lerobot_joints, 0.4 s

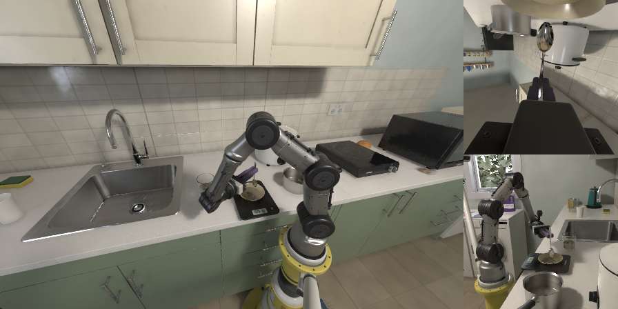R joints -25 12 35 109 -56 106 -20, 254 -89 152, -21 -98 3, 98 -21 0, 7. Camera 48 423 524, 46 -75 -48, -85 -52 0
{"j1.pos": -25.3, "j2.pos": 11.7, "j3.pos": 35.1, "j4.pos": 108.9, "j5.pos": -55.7, "j6.pos": 106.4, "j7.pos": -20.0, "grip.pos": 9}

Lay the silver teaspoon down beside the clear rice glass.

{"j1.pos": -22.8, "j2.pos": 8.1, "j3.pos": 29.1, "j4.pos": 105.6, "j5.pos": -52.7, "j6.pos": 103.9, "j7.pos": -29.2, "grip.pos": 0}
